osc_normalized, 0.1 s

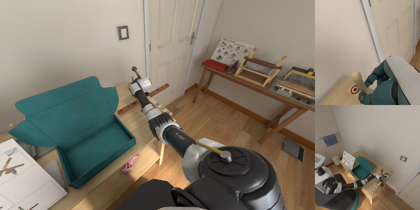R 765 -413 120, 74 32 -59, 40 -92 0, 3, tips 16 34 124, 16 57 125, 6 45 62, -10 43 56, -22 42 51. Base. Head -40 42. Camera 84 -58 622, 53 -47 -70, -64 -77 3

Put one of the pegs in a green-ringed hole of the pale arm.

[0.000, 0.000, 0.000, 0.000, 0.000, 0.000, 0.87, -0.001, -0.015, 0.000, 0.000, 0.015, 0.000, 0.000, 0.000, 0.000, 0.000, 0.000, 0.000, 0.000, 0.000, 0.000, 0.000, 0.000, 0.000, 0.000, 0.000]
